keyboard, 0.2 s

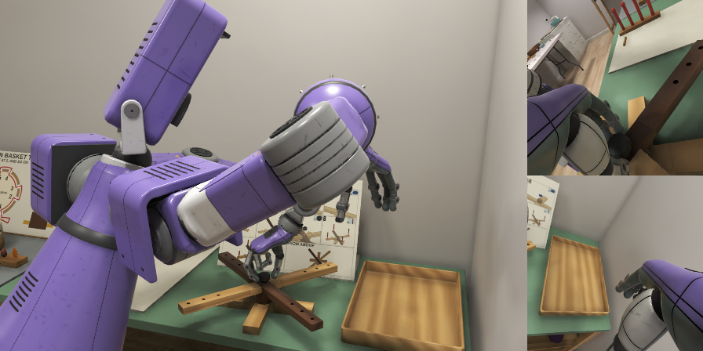R 182 318 935, 0 100 0, 76 0 65, 96, tips 15 -12 123, 21 106 124, 4 106 125, -13 107 122. L 3 602 1250, 0 100 0, 99 0 15, 31, tips 14 -24 124, 25 -70 126, 5 -70 126, -10 -43 56. Base. Camera 699, 0 26 97, 100 0 0

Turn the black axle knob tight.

L> w1 q19 z10 index -1 -1 0 middle 1 -2 -1 ring 0 2 4
